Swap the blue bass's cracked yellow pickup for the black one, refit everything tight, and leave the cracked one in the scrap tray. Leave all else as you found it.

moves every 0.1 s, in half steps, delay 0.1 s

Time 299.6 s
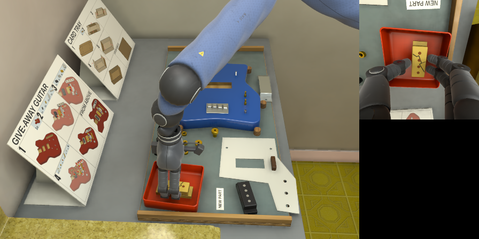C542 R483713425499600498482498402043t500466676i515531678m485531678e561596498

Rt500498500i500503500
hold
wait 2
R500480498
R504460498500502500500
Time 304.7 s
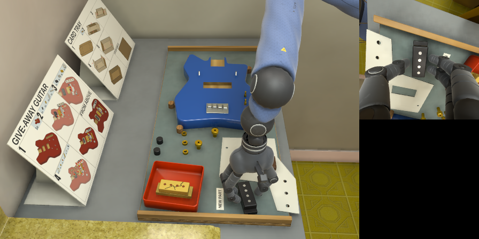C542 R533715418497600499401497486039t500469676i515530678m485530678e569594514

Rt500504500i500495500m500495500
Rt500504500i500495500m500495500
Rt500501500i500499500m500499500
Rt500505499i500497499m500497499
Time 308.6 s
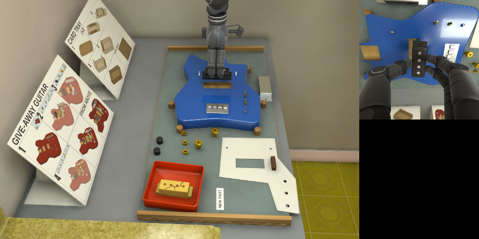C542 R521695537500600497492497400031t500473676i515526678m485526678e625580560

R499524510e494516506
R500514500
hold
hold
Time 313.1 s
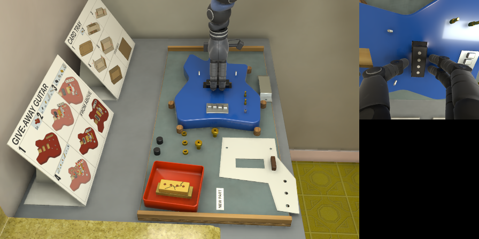C542 R522708538499600497493497400048t500463676i515532678m485533678e625591565

R502458494500498500500t500500501
R509448478500490500500t500502501
R518452459500482498500t500503500i500496500m500495500
R523468441500472498500t500512500i500488500m500487500
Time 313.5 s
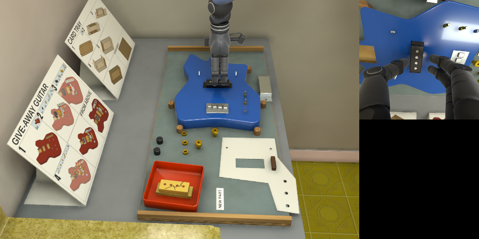C542 R524699534500600497500497400046t500464677i515532678m485533678e627586564

R528486429502466500500t500513500i500488500e497480488
R530496426500464500500t500512500i500495500m500494500e497484490
R530496424500464500500t500506500i500496500m500496500e495488490
R530498426500464500500t500502499i500497499m500497499e492492492
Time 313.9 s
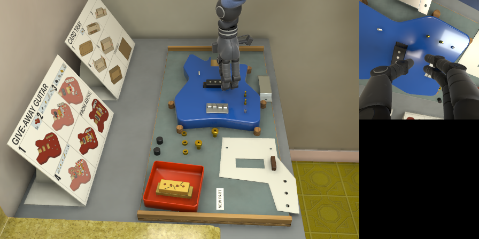C542 R531697516500600499530499405022t500478677i515522678m485521678e626582561

R530498426500464500500t500505498i500493498m500494498e491490489
R530496426498464500500t500501500i500499500m500499500e489490487
R532496424498462498500
R532496426500464500500
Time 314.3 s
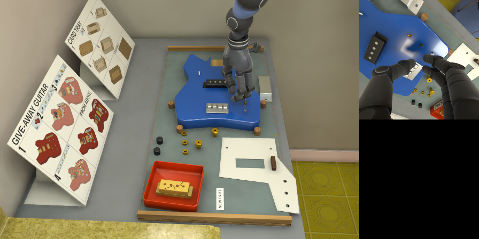C542 R537697500501600499555499417018t500479676i515519678m485519678e624578558

R530498426500464500500
R530498426498464500500
R530498424498464500500e481486479
R530498426500464500500
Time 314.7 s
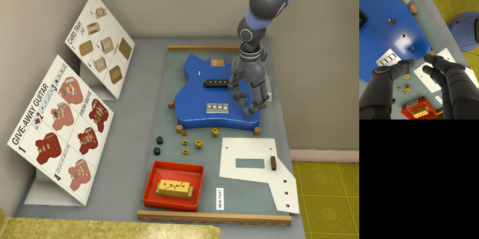C542 R543697484500600500576500435018t500479677i515520678m485519678e620575553

R530496426500464500500
R530496426498464500500
R530498426498464500500
R530498426498464500500e474488470
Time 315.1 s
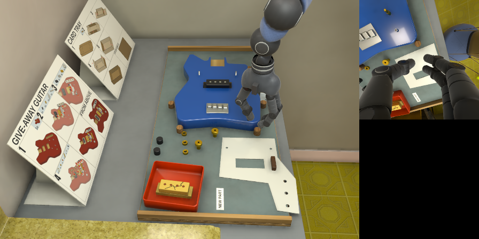C542 R549697470500600500589500455019t500479677i515520678m485519678e614571547

R530498426500464500500e472484466
R530498426500464500500e470486466
R530500428498464500500e472492468
R526518435498468500500
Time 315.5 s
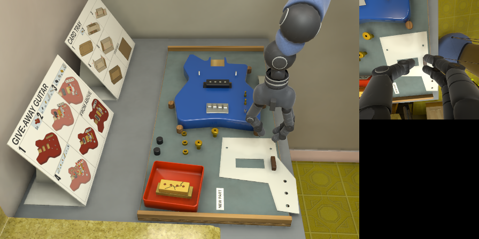C542 R555698454500600500598500481019t500479677i515520678m485519678e607567539

R523538449498476500500
R512548471498486500500
R507550488
R502540496
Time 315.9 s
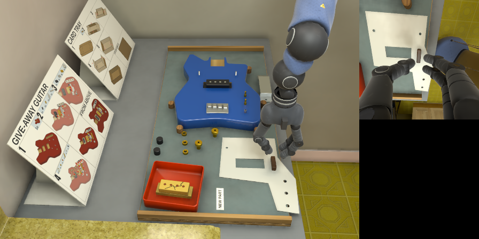C542 R558709447500600500600500493019t500479677i515520678m485519678e599572535

R502528498e486518497
R502514498e494508500
Re498506502
R500498498500500500500
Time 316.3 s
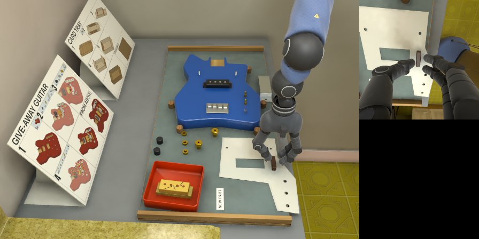C542 R558712447500600500600500493019t500479677i515520678m485519678e597574535

R500498498
hold
R500502498
R500506498
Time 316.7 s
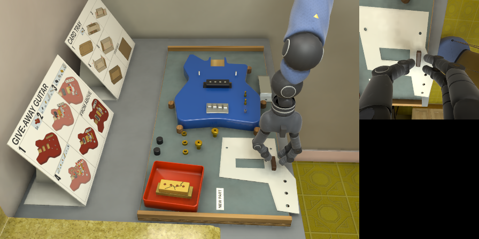C542 R557713447500600500600500493019t500479677i515520678m485519678e596575535

R500508498
R498508498
R500506498
R502506496
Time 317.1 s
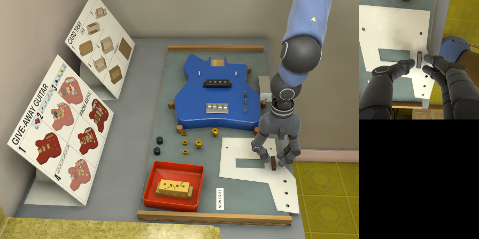C542 R557715448500600499600500493019t500479677i515520678m485519678e595576535

R502508496
R500508498
R500508498
R502508498
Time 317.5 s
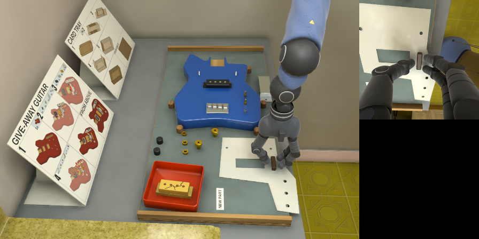C542 R557717447500600499600500493019t500479677i515520678m485519678e594578535

R502508498
R502508498
R502498498
Rt500499500
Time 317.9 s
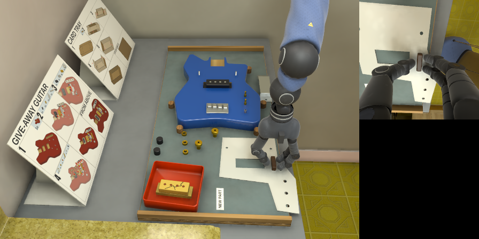C542 R557718448500600500600500493018t500479677i515520678m485519678e593579535

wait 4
Rt500501501i500498500m500498500
Rt500504500i500495500m500495500
R500498496
Rt500505500i500495500m500494500
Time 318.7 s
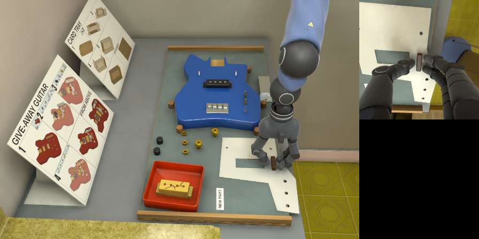C542 R557718447500600500600500493013t500481676i515516678m485516678e593579535

Rt500505500i500499500m500499500
Rt500501499i500498499m500498499
Rt500512494i500489495m500489495
Rt500522489i500481492m500480491
Rt500527485i500477489m500477489
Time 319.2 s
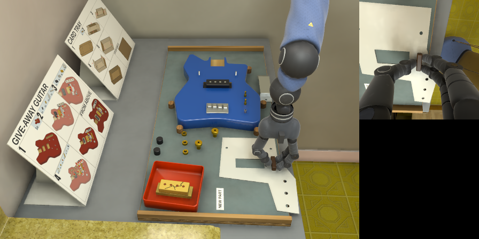C542 R557718447500600500600500493007t500484676i515514677m485514678e593579535

Ri500478490m500478490
Rt500526486
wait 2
R502476498
R500452498
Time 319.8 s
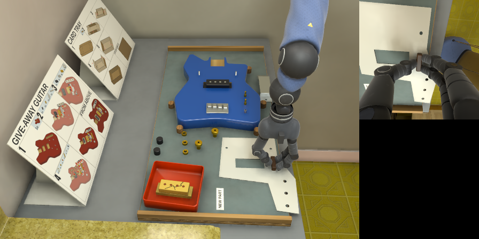C542 R557716447500600499600500493007t500485675i515514677m485514678e594578535

R500432498
R500420500e542454504
R497418510e550454509
R495426524e553466519
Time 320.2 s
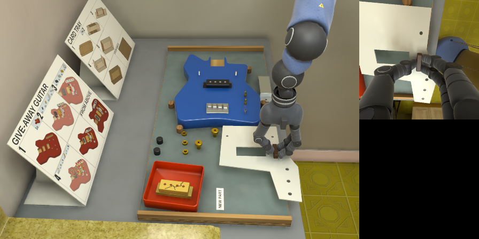C542 R557699449500600500600500493007t500485675i515514677m485514678e603568536

R489450547e552486533
R484472569e552500543
R484490577e546512545
R484496575e542516542
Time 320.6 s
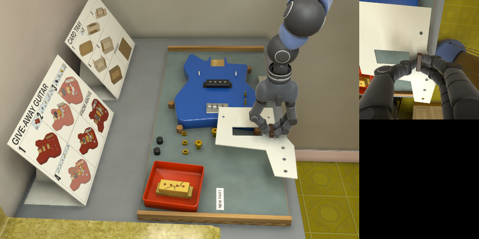C542 R554694464500600499600500493007t500485675i515514677m485514678e614567544

R484496575e540516540
R484496577e540514538
R484496577e538514534
R484498577e536516532
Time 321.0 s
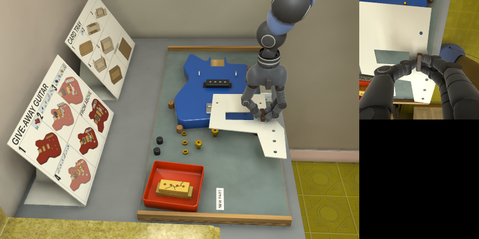C542 R550694480500600499600499493007t500485675i515514677m485514677e623570552

R484496577e534516530
R484496577e532514528
R482496577e531514526
R484498575e527516524
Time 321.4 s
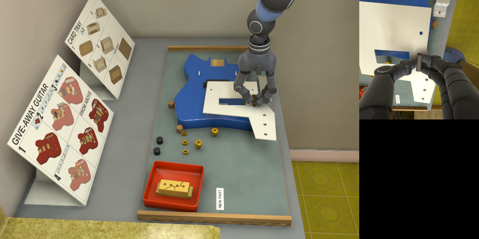C542 R547694498500600499600499493007t500485675i515514677m485514678e631573558

R484498577e525516521
R482496577e525514519
R482496577e523512517
R484496577e519512517
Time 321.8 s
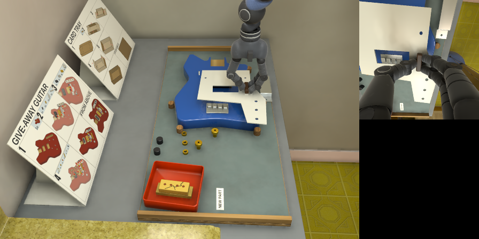C542 R542694517501600499600499493007t500485675i515514677m485514677e636575562

R484496575e515512515
R484498573e513512513
R486508561
R491520546
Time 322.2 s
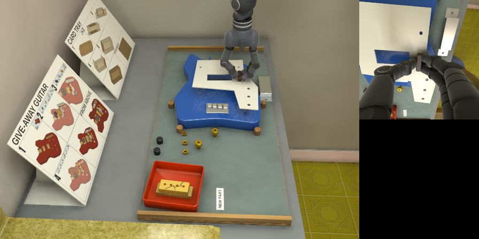C542 R539696533501600499600499493007t500485675i515514677m485514677e639578564

R495526526
R497526510
R500514500
R502502498
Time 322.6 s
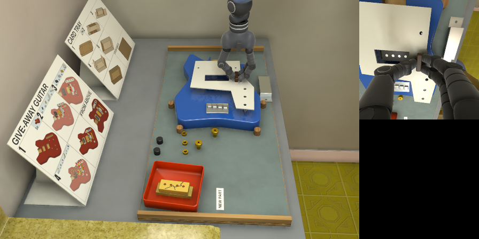C542 R539701535501600500600499493007t500485675i515514677m485514677e638581566

hold
hold
R504500496
R506506494
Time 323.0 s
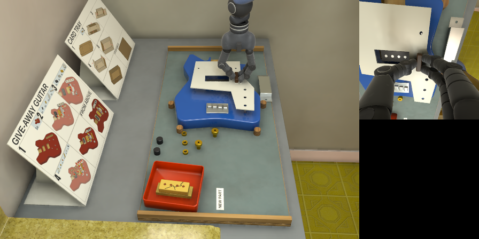C542 R539701535500600500600500493007t500485675i515514677m485514677e638581566

hold
hold
hold
R500496498
R500498498e500514508
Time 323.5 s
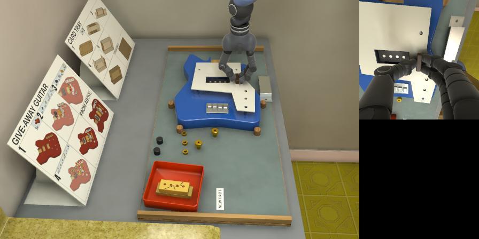C542 R539702535500600500600500493007t500485675i515514677m485514677e638582566

R500500498e499524512
R500504498e499528514
R500506498e497524512
R500506498
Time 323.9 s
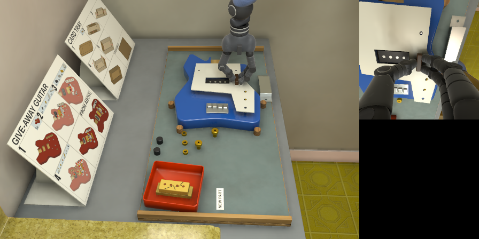C542 R539704535500600500600500493007t500485675i515514677m485514678e638586569

R502506496
R502496498
hold
R500496498
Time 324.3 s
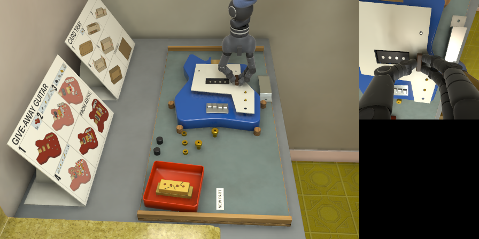C542 R539704536500600500600500493007t500485675i515514677m485514678e638586569

hold
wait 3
R502498496
R502502496
R502506498
